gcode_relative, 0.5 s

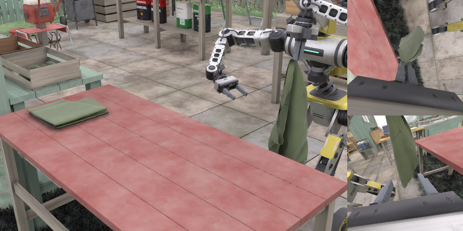R 361 -207 873, 12 95 -30, 99 -13 -1, 66. L 391 104 1124, 22 1 -98, -83 52 -18, 5. Base. Camera 1834 1009 1609, -60 -69 -40, -74 67 -3

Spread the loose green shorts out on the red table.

T1 G91 G1 X-0.4 Y2.9 Z-6.7 A0.6 B-0.4 C0.0 S66.4
T2 G91 G1 X-0.5 Y2.3 Z-0.9 A1.7 B0.4 C-8.6 S0.0
